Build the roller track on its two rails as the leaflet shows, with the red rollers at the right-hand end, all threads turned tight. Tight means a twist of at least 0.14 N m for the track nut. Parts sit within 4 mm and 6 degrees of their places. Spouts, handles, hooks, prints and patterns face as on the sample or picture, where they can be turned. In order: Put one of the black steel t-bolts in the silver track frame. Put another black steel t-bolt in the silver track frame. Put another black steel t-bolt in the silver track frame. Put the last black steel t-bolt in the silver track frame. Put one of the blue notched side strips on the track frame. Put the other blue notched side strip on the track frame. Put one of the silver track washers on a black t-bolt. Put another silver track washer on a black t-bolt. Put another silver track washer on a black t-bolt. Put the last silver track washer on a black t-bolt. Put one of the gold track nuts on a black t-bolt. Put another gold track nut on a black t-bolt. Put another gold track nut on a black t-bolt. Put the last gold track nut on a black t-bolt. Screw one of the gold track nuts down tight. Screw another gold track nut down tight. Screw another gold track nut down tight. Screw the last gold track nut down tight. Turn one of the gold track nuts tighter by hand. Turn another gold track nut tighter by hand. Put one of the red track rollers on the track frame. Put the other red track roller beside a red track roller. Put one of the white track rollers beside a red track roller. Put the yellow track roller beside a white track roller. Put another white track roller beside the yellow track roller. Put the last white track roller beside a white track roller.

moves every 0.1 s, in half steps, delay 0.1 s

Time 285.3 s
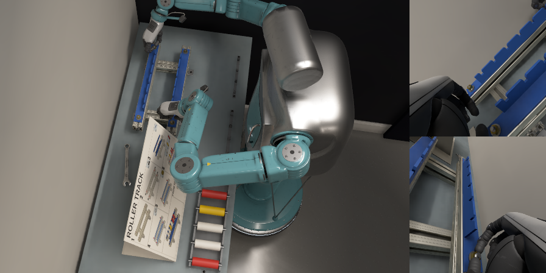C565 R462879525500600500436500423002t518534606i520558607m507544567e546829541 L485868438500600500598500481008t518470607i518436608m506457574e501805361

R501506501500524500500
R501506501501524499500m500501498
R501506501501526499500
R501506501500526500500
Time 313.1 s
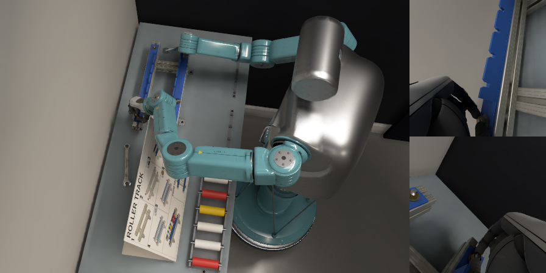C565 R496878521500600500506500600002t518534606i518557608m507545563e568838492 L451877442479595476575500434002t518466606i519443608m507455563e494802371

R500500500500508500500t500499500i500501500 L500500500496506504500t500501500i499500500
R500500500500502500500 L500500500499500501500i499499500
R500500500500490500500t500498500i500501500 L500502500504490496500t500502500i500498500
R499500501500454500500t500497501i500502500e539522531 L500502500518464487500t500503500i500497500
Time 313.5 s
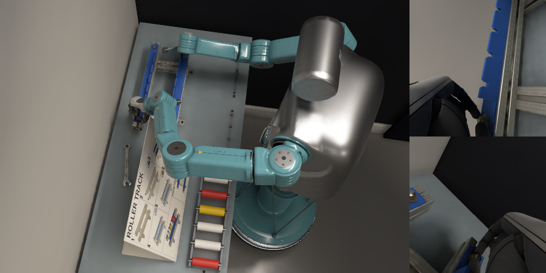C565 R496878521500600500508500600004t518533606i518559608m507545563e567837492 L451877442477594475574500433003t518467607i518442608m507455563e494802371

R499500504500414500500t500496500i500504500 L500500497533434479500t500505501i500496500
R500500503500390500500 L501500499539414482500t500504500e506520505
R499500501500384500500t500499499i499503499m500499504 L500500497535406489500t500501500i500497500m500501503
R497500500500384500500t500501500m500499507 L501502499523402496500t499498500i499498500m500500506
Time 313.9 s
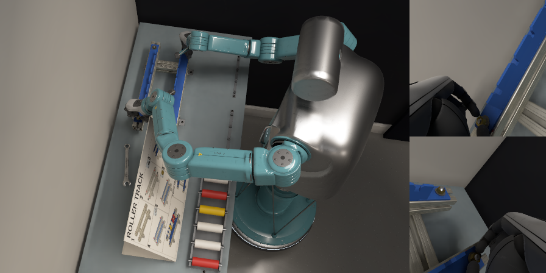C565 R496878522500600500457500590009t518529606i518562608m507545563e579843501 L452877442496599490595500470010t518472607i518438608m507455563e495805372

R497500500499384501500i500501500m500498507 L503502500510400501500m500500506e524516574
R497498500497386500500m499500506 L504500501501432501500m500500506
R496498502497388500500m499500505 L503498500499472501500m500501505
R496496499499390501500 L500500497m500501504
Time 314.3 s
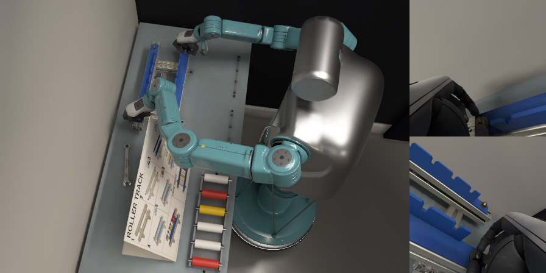C565 R496879522502600500404501528008t518530606i518564608m507543570e590840515 L453877442500600500594500533009t517470607i518436608m507456570e498809383

R496496499497394503500m500500502 L500500500500500500500m500500502
R497496500497418503500e462456514 Lm500500502
R496496499497458503500
hold
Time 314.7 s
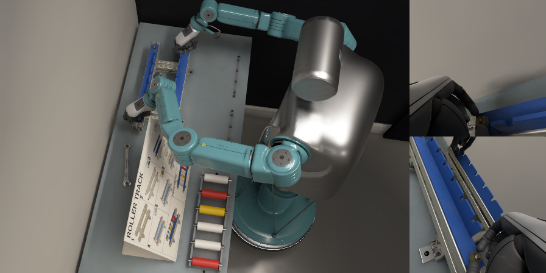C565 R495878521501600500410501457009t518530606i518564608m506543574e585830522 L453877442500600500593500536008t517470607i518436608m507456573e499809384

hold
hold
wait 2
L497500500
Rm500500501
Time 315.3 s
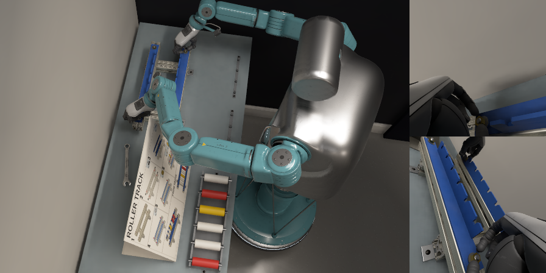C565 R495878521500600500412500452009t518530606i518564608m506543574e584829522 L453877442500600500593500536008t517470607i518436608m507457574e499809384

hold
hold
R501500501500488500500t499505500i500495500 L501500499500492500500t500495500i501505500
R501500501500480500500 L501500499500486500500
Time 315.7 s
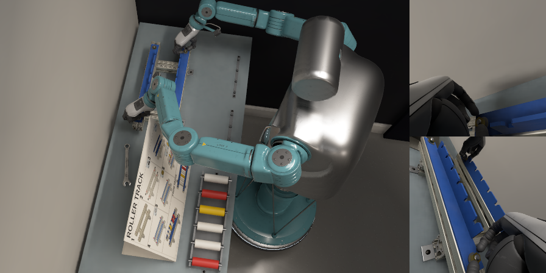C565 R495878521500600500413500452008t518530606i518564608m506543574e584829522 L452877442500600500593500536008t517470607i518436608m507457574e499809384

R499500501500490500500t500504500i500495500 L501500501500494500500i501505500
R499500499500510500500i500496500 L500500500500510500500t500501499i500501499
R501502499501548499500t501500498i501497498m500500499e531542485 L497500500500546500500t501496496i501506496m500500498
R503502500501586499500t501507495i502491494m500500497e544562473 L497500500497578500500t502489493i502511493m500500497
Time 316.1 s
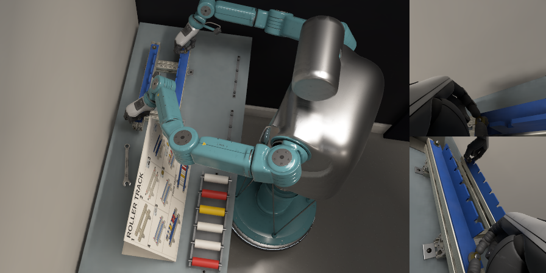C565 R495878521500600500412500452002t518534607i518559609m506543574e583829521 L453877442500600500594500534003t517467607i518441608m507457574e499809385

R503502503500608500500t502513492i503487491 L497500500489594500500t502486492i503512493m500500497
R501498501501612501500t501512494i502489494m500500497 L499498501479598502500t501487493i502510494m500500497
R501498501501614501500t501512495i502488494m500500497 L499498504468596511500t501486493i499512494m500500497e488472475
R501498501501618501500t501511495m500500497 L499500504458592521500t502487493i496510495m500500497
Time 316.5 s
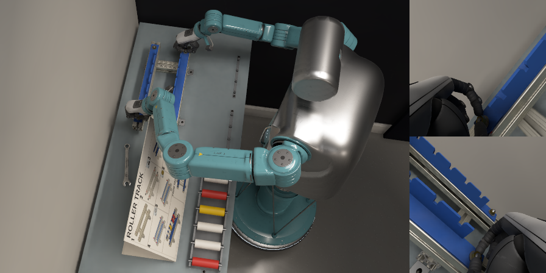C565 R496879521501600500401501516000t518535605i519557607m506543571e590840515 L452877442498600492597500476001t517466606i524443607m507457571e495806372

R501500501501620501500t501510496i502490495m500500497 L499500501468566520500t502488494m500500497
R500500500501620499500t501509496i502491495m500500497e433492443 L497500497486528509500t502489494i502510495m500500497
R500500500501620499500t501508496i501492495m500500497 Lt501490495i502509495m500500497
R500500500501618499500t501507497i501493496m500500497e409458442 Lt501491496i502508496m500500497
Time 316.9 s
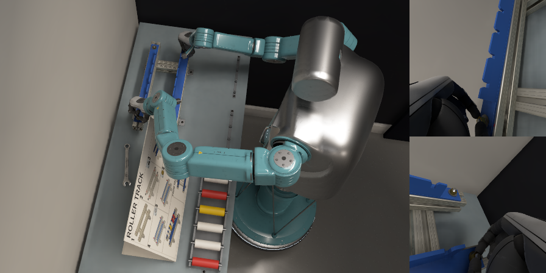C565 R496878521500600499458501591001t517535606i519557608m506543567e581844502 L452877442479595476575500434001t518466606i518442608m507456567e494802371

R501500499501584499500t501506497m500500497 Lt500492496i501507496m500500497
R503498500504538498500i501494497m500501498 L497502500m500499498
Rm500501498
R500500500t501505498m500501499 L499502499500500500500i501506497m500499499
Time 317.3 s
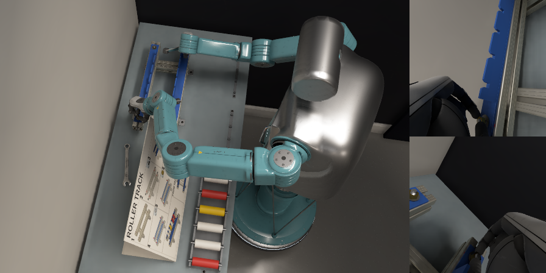C565 R497878521500600500506500600001t518534606i518557608m506544564e568838493 L451877442479595476575500434002t518466606i518443608m507456563e494802371

Ri501495497 Lt500493496
hold
Rt500504498 Lt500493497
R500500500499502499500t500502499i500498499 L499502499499502501500t500497499i500503499
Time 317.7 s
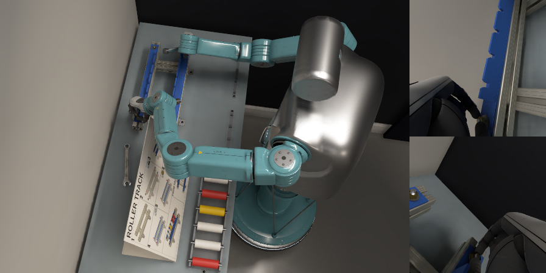C565 R497878521500600500506500600002t518534606i518557608m506545563e568837493 L451877442479595476575500434002t518466606i518443608m507455563e494802371

R500500500499508499500t500499500i500501500 L499502499497506503500t500501500i500499500
R500500500500504500500 L499502499499502501500
R499500501500492500500t500498500i500501500 L499502499503492497500t500502500i500498500
R500502503499458501500t500497500i500502500 L500500500517466488500t500503501i500497500
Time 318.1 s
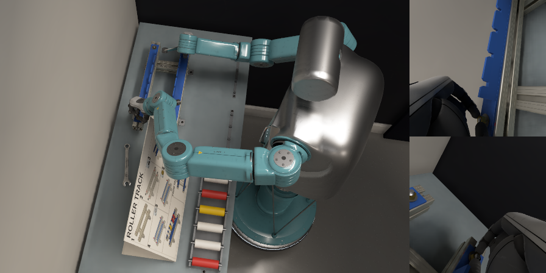C565 R497878521500600500508500600003t518533606i518559608m506545563e567837492 L451877442478594476574500433003t518467606i518442608m507455563e494802371

R499502504499416501500t500496501i499504500 L500500500533436479500t500504501i499496500e504514501
R500500503500392500500t500497500 L500502497539414479500t500503500
R499500501500386500500t500499500i499504500m500500502e579514574 L501500499536406487500t500500499m500501504
R497502500500384500500t500501500m500499506 L503502497523402496500i500499500m500502507
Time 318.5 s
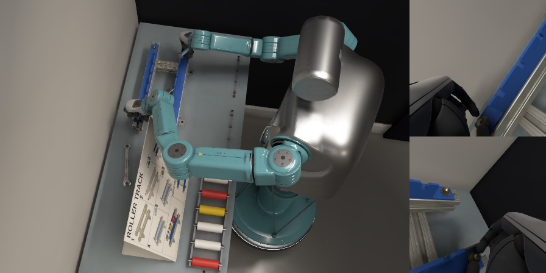C565 R496878522501600500449501586009t518529606i518562608m506545563e579842501 L452877442498600493597500477009t518471607i518438608m507455563e495805372

R497500500499384501500m500500506 L503500500510400501500i500499500m500502507e522516573
R496498499499386501500m500500506 L504500501501428501500m500500506
R497498500497388500500i500499500m500500505 L501500501500468500500t499500500m499499505
R496498499497392500500i500499500m500499504
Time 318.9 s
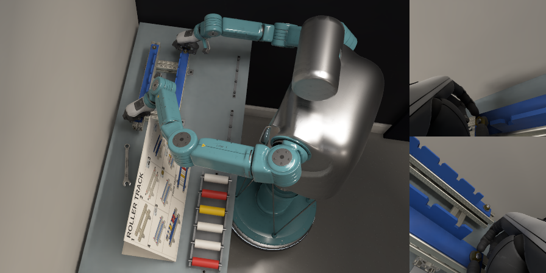C565 R496879522501600501402501520009t518530606i518564608m506544570e591839516 L453877442500600500594500535008t518470606i518437608m507457571e499809383

R496498499499394501500m500500502 L500500500
R494498500497414503500m500500502 Lm500500501
R497496500497454503500
hold
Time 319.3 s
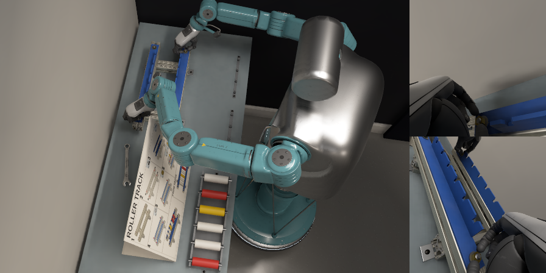C565 R495879521500600500411500454008t518530606i518564608m506544573e586831521 L453878442501600500593499535008t517470606i518436608m506457574e499809384

hold
hold
R499502501500490500500t500505500i501495500 L499500501499492501500t500495500i500505500
R499502501500482500500 L500500500499486501500
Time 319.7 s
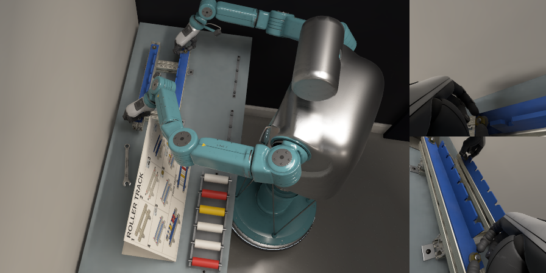C565 R495878521500600500412500452008t518531606i518563608m506543574e585830521 L453878442500600500593500536008t517470606i518436608m506457574e499809384

R499500501500490500500i501495500 L500500500500492500500i500505500
R500500500501510499500t500499500i500499500 L499500499500510500500t500501500i500501500
R501502499501548499500t501504497i501494496m500500499e529536489 L497500500500546500500t501498498i501504497m500500499
R501502501499586499500t501510494i502489493m500500497e544556476 L497500500500578500500t501491495i502510494m500500497
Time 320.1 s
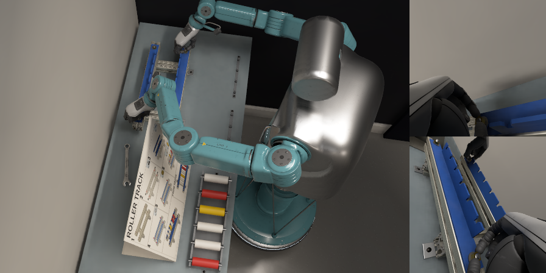C565 R495878522500600501412501452003t518533607i518559608m506544574e583829521 L453877442500600500594500534003t517467606i518441608m506457574e499809385

R503500503500606500500t501514492i502487492 L497500500489594500500t502485492i503514491
R501498501501612501500t501511494i502489494m500500497 L497500500477598504500t501486493i502511494m500500497e483474454
R501498501501616501500t502511494i501488494m500500497 L499500501465596511500t501485492i502512494m500500497
R503498500500618500500t502510495i499489495m500500497 L499500501458594521500t501486493i502511495m500500497
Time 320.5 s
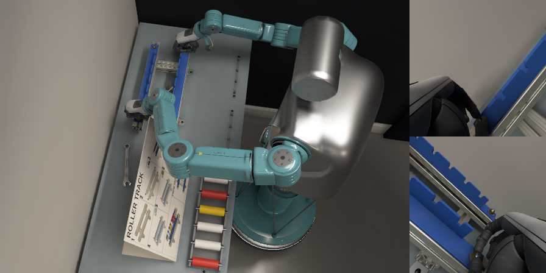C565 R496879522501600500404501527000t517536605i521557607m506544571e590840515 L452877442495599489595501467002t518467607i519443606m506457570e495806373

R503498500500618500500i500490495m500500497 L497500500468566520500t501487493m500500497
R501500499501620499500t502509496i502491496m500500497e434492444 L497500497486530509500t501488493i502510495m500500497
R503500500501620499500t502508496i502492496m500500497 Lt500489493i502508495m500500497
R501500501503618500500t501507497i501493497m500500497e412460442 Lt500490494i502508496m500500497
